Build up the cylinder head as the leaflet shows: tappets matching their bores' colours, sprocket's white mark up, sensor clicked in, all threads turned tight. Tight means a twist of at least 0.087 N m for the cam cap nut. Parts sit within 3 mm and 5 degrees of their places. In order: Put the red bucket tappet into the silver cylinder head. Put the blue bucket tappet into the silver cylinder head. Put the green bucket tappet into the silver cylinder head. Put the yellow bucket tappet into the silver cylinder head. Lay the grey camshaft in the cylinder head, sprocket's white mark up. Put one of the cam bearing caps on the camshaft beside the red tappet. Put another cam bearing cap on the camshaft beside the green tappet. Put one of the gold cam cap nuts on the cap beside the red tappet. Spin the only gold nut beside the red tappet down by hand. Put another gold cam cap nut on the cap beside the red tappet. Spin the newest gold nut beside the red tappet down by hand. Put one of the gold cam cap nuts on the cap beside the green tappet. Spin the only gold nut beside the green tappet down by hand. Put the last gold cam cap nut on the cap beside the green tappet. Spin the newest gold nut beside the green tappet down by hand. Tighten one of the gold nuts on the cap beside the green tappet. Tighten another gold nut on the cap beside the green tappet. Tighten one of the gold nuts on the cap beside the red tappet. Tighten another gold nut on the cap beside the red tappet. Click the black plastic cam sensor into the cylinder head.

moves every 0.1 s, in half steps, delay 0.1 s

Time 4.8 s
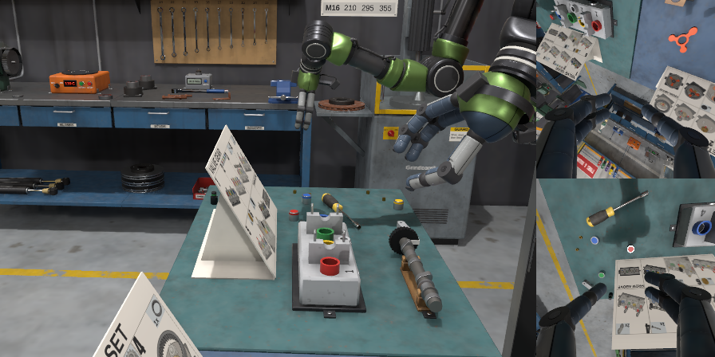C518 R522570597487599502501502400052t500465646i512534646m488534646e615538594 L546542402441572537496543410042t500530645i512471647m488471647e621538463

hold
hold
hold
hold
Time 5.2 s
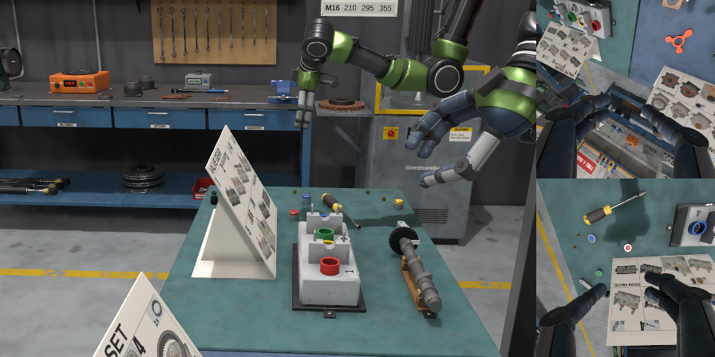C518 R523569596486599501502502400052t500465646i512534646m488534646e613539592 L550541402440571536497542409042t500530645i512471647m488471647e620538462

hold
hold
hold
hold
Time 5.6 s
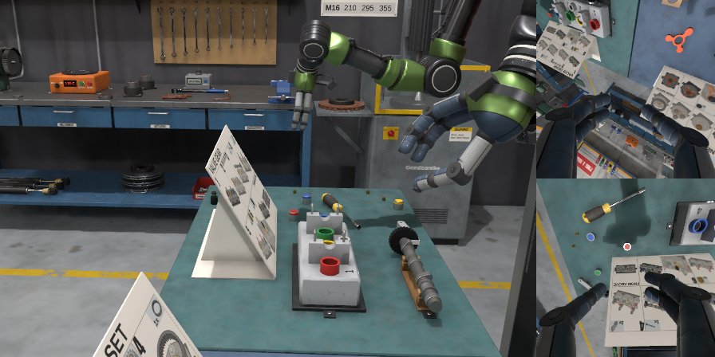C518 R521570595486599502502502400052t500465646i512534646m488534646e612538592 L548542401440572536497543410042t500530645i512471647m488471647e620538462

hold
hold
hold
hold
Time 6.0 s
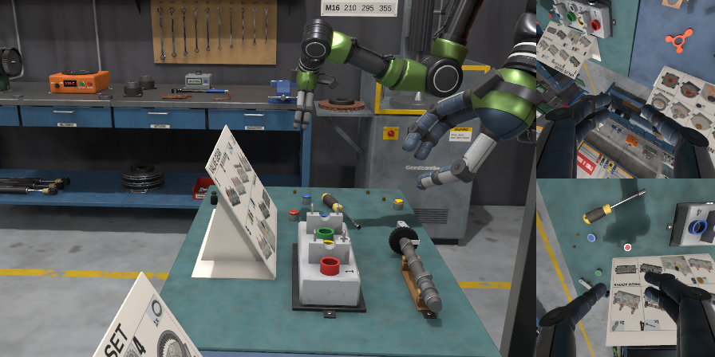C518 R522570596486599501502502400052t500465646i512534646m488534646e612538592 L549541402440572536497542410042t500530645i512471647m488471647e620538462

R500508500e498510499 L502508501e500510500
R503524502e500526500 L503524502e500526500
R505542504e500542500 L505542504e502542501
R505558504e502550501 L503556502e502550504
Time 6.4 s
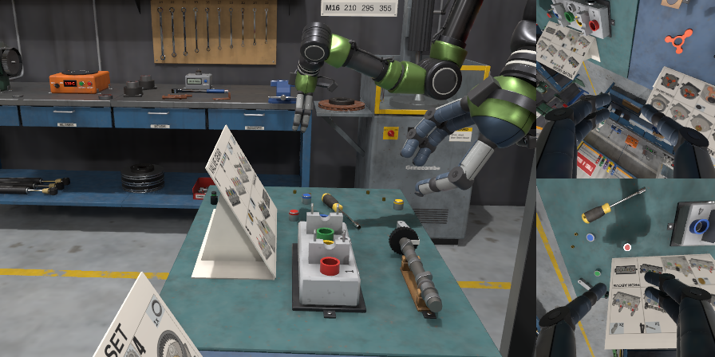C518 R522572596486599502502502400052t500465646i512534646m488534646e612540592 L548544401440572536497543410042t500530645i512471647m488471647e620540462

R503562502e500552500 L503560502e502552504
R502558501e500552500 L502556501e500552503
R502552501e498552499 L502550501e500552500
R502548501e498552499 L503548502e498552499
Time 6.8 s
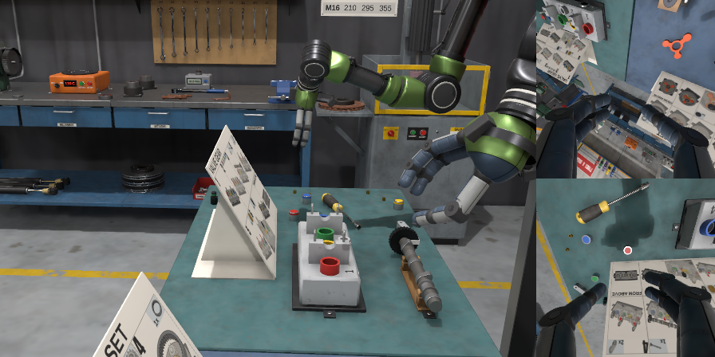C518 R522583596486599502502502400052t500465646i512534646m488534646e612549592 L549555401440572536497542410042t500530645i512471647m488471647e620549462

R502542501e496552499 L503540502e498550496
R503526502e496540499 L503526502e496538495
hold
hold
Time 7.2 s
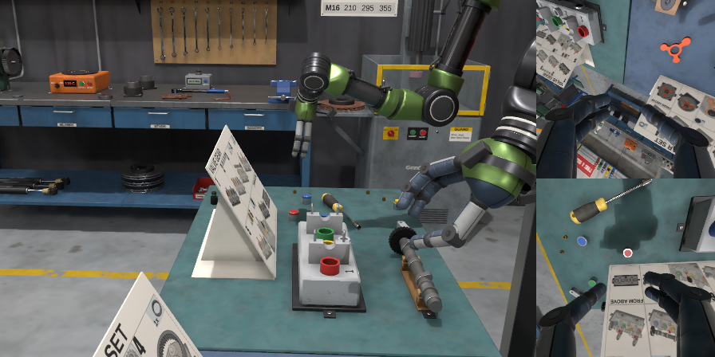C518 R522590596486599502502502400052t500465646i512534646m488534646e612558592 L549561401440572536497543410042t500530645i512471647m488471647e620557462

hold
hold
hold
R499534502500494497500
R497568500500488493500
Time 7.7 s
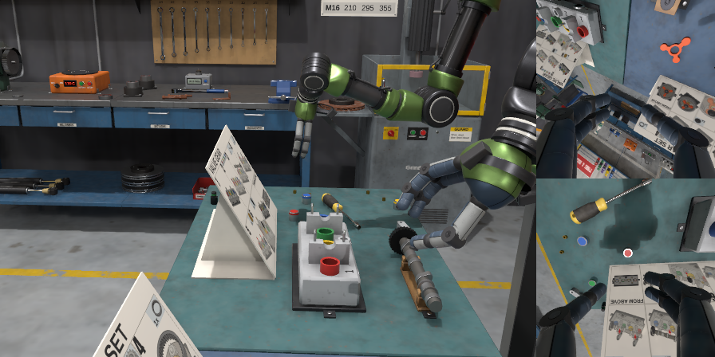C518 R522590596486599502502502400052t500465646i512534646m488534646e612558592 L549561401440572536497542410042t500530645i512471647m488471647e620558462

R494604501500480487500
R493620500499474484500
R493624500499474484500
R494618498500476487500
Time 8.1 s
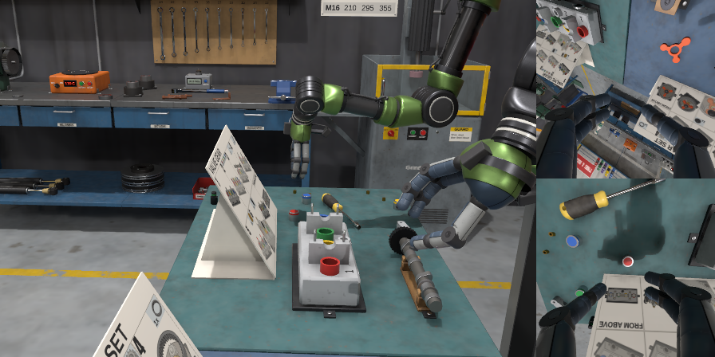C518 R521608596494600500514501401052t500465646i512534646m488534646e612558592 L549561401440572536497542410042t500530645i512471647m488471647e620558462

R496600499499482492500
R500580500499488494500
R502550501
hold
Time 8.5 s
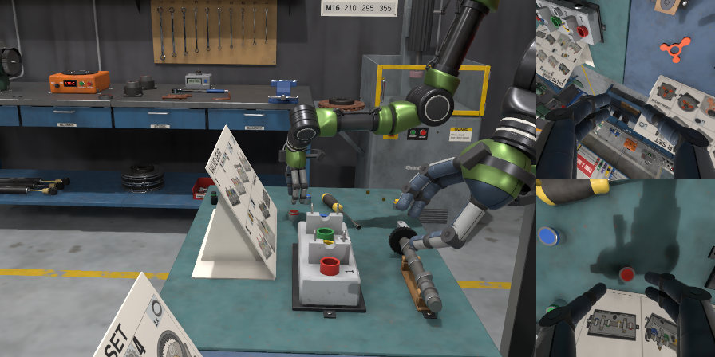C518 R520625595501600500525500403052t500465646i512534646m488534646e609557592 L548561401440572536497542410042t500530645i512471647m488471647e620558462

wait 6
R500498503
hold
hold
R500520500t500505500i500495500m500495500
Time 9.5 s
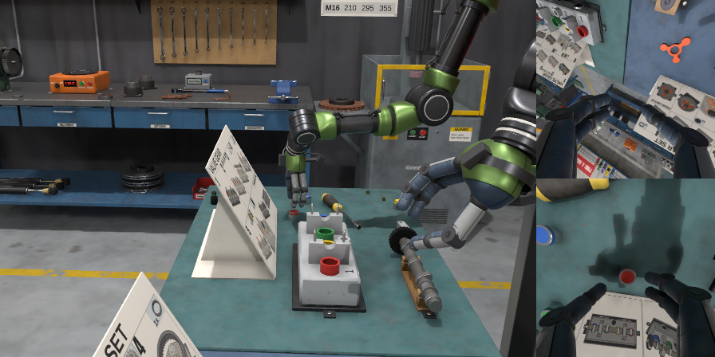C518 R520626595500600500525500403052t500465646i512534646m488534646e609557592 L549561401440572536497542410042t500530645i512471647m488471647e620558462

R500540500
R501552498t500505500
R502546501t500505500i500495500m500495500
R503528502t500506500i500495500m500495500
